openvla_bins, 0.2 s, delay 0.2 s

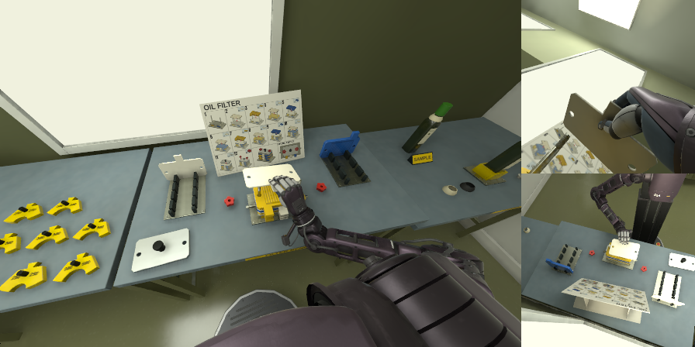R 38 28 525, -55 -58 60, -16 -63 -76, 0, tips 15 35 104, 18 46 105, 3 42 105, -11 40 101, -23 40 91. Base. Head -20 50. Camera 601, 0 -64 -77

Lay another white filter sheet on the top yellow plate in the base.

132 131 129 132 127 127 0 128 128 128 128 128 128 128 128 128 128 128 128 128 128 128 128 128 128 128 128
